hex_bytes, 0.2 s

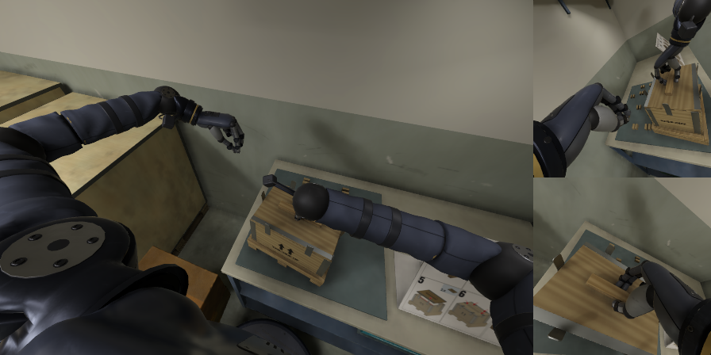R 104 515 322, -12 99 1, 50 5 86, 26, tips 15 26 125, 24 67 126, 7 67 126, -10 40 66, -21 39 59. L -96 399 479, 36 92 -13, -93 34 -14, 0, tips 15 -43 124, 24 -51 125, 6 -51 125, -10 -41 61, -22 -41 55. Base. Camera 734, 0 74 67, 100 0 0

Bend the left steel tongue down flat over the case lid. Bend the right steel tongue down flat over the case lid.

8038007F4800800800BB88008008008008008008008008008008008008008008008127F98217F57E4808FFF800800800800800800800800800800800800800800800800800800
